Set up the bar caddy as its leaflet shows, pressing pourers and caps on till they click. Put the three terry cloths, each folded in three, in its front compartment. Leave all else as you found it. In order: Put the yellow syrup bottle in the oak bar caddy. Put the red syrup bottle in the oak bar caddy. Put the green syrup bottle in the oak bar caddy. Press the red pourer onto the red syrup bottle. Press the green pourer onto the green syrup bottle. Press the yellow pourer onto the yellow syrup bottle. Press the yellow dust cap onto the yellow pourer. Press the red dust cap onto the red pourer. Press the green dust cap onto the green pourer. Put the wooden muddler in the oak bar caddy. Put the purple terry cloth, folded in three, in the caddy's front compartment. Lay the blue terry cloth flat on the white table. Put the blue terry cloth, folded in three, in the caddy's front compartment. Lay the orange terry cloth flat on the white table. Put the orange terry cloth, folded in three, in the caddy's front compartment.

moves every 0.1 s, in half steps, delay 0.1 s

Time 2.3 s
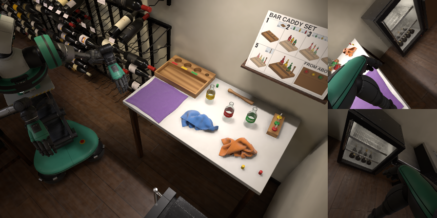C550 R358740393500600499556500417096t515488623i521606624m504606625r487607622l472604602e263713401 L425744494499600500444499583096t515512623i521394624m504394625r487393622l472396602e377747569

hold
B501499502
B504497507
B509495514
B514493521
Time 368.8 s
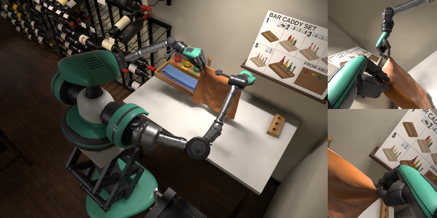C550 R595711460518595524558470575000t519545621i525556626m506548622r490543556l478542551e531707366 L548711494557578474440561552000t516463625i524451625m506454625r490457556l478459551e429710510

L504504507498500501500 B526500500
B530500500
B530500500
B527500500
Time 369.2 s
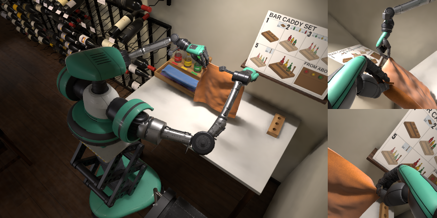C550 R602711468518595524558470575000t519545621i525556626m506548622r490543556l478542551e537707374 L555711503557578474440561551000t516463625i524451625m506454625r490457556l478459551e435711518

B522500500
B515500500
hold
hold
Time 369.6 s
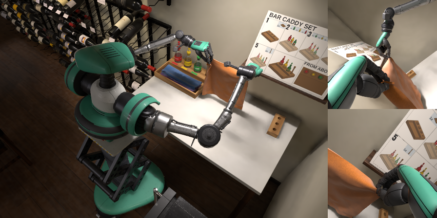C550 R608711475518595524558470575000t519545621i525556626m506548622r490543556l478542551e543707381 L561712510557578474440561551000t516463625i524451625m506454625r490457556l478459551e441710525

hold
hold
hold
hold
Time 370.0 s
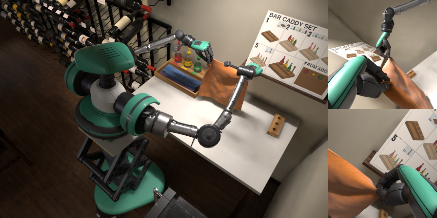C550 R607710475518595524558470575000t519545621i525556626m506548622r490543556l478542551e543707382 L561711510557578474440561552000t516463625i524451625m506454625r490457556l478459551e441710526

hold
hold
hold
R499500498 L500500500
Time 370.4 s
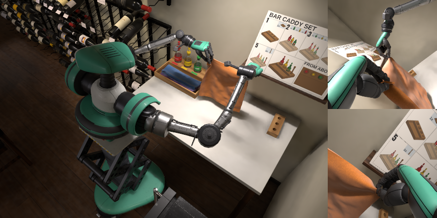C550 R608711475518595524558470575000t519545621i525556626m506548622r490543556l478542551e543707382 L561711510557578474440561551000t516463625i524451625m506454625r490457556l478459551e441711526

R503510494 L500508500
R505518488 L500516500
R506524486 L500522500e494504505
R502526486 L497524499e491504509
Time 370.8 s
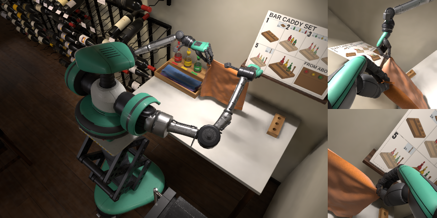C550 R608713474518595524558470575000t519545621i525556626m506548622r490543556l478542551e542707380 L561713510557578474440561551000t516463625i524451625m506454625r490457556l478459551e441712526

R495530487498502501500 L492528497
R489532488496504502500 L486532491
R487534484496504502500 L485536488
R484532481497502504500 L481534485
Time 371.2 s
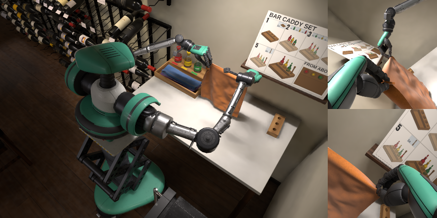C550 R607719471518596523559471575000t519545621i525556626m506548622r490543556l478542551e541707376 L560719509557578474440561552000t516463625i524451625m506453625r490457556l478459551e439714528

R480530479497502504500 L479532482499502503500
R476530476496504502500 L476528479497502504500
R475530473496504502500 L472528476498504505500
R474528471497504504500 L470530473
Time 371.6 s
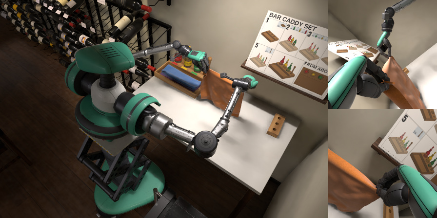C550 R603726467517597520561474575000t519545622i525556626m506548622r490543556l478542551e537705369 L556726505555579473439561551000t516463625i524451625m506453625r490457556l478459551e434720531

R471528470497504504500 L470528473499502503500e475512517
R470528468497504504500 L469528471497502504500
R470528468496504502500 L469526471497504504500
R470530468496504502500 L468528469498504505500
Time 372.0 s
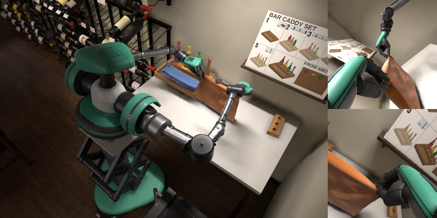C550 R597732461515597518564476573000t519545622i525556626m506548622r490543556l478542551e532701362 L549733499553580471439560552000t516463625i524451625m506453625r490457556l478459551e429723534

R471530470497504504500 L470530473
R472532472497506504500 L470532473500502504500
R473532474497506504500 L474532475501502506500
R475532473497504504500 L474532475499502507500
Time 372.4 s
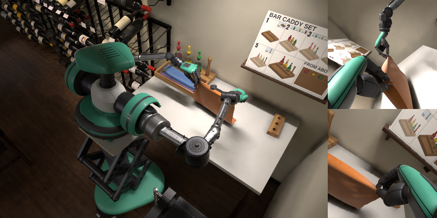C550 R591739455514598516567479572000t519545622i525556626m506548622r490543556l478542551e527696356 L543739493550581469438558553000t516463625i524451625m506453625r490457556l478459551e424727536

R475532474496504502500 L475532477499502507500
R476532476496504502500 L475530477501502506500
R477532478497504504500t501531482 L476530479501502506500
R477530478497504504500e486496489 L477528478501502506500
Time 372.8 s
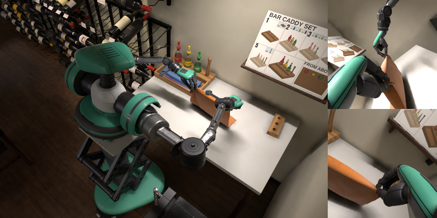C550 R585746449513598513569482570000t519545622i525556626m506548622r490543556l478542551e522692352 L537746487545583469436555554000t516463625i524451625m506453625r490457556l478459551e421729537

R480530479496504502500 L478528480501502506500
R481526481498504501500m499486492 L480526483
R482526482498504501500 L480526483500500504500
R483524484496504502500 L483524484500502504500
